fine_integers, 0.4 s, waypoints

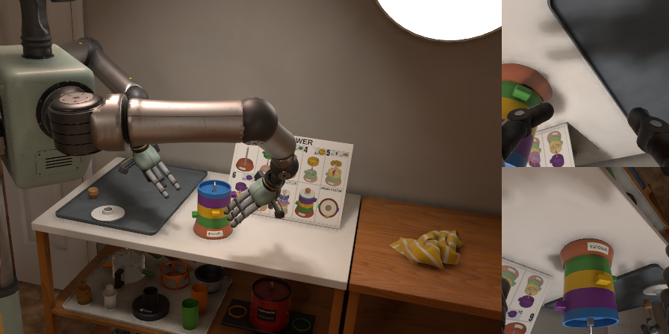R 604 -84 168, -4 54 -84, -100 -7 0, 126, tips 0 -75 145, 23 74 147, 0 74 147, -23 74 147. L 437 236 158, 37 5 -93, -14 99 0, 63, tips 0 45 145, 23 -103 129, 0 -35 147, -23 -102 129. Base. Camera -217 -1292 937, 51 76 -39, 84 -53 6
60420,-8423,16811,-19675,18323,5786,12610,0,-7535,14507,2303,7370,14671,0,7369,14672,-2303,7368,14672,43741,23586,15758,-1909,27527,396,6256,0,4549,14491,2303,-10313,12873,0,-3477,14656,-2303,-10237,12919,0,0,0

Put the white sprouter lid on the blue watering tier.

60424,-8423,16793,-19680,18329,5780,12610,0,-7528,14510,2303,7360,14675,0,7360,14675,-2303,7360,14675,37766,29328,12730,-3660,27701,756,4307,0,3261,14396,2303,-10113,13073,0,-1956,14358,-2303,-9937,13219,20,-8,2
